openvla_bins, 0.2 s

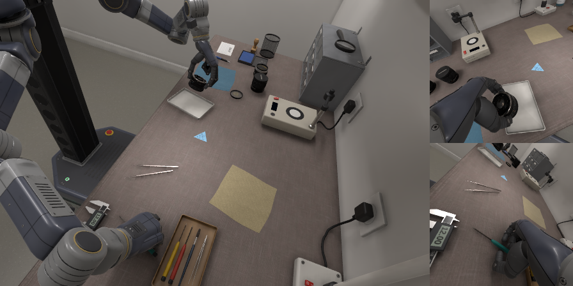R -178 235 561, -16 64 75, 62 -52 58, 12, tips 18 27 106, 18 66 107, 7 43 74, -10 40 66, -21 39 59. L -62 -237 866, -47 75 47, -87 -48 -10, 55, tips 16 -14 125, 24 -84 125, 6 -84 125, -10 -43 55, -22 -42 51. Camera 596, 16 -64 -75

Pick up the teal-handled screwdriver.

128 128 128 128 128 128 16 128 130 128 128 126 128 128 128 128 128 128 128 128 128 128 128 128 128 128 128 128 107 128 128 128 128 128 128 128 128 128 128 128 128 128 128 128
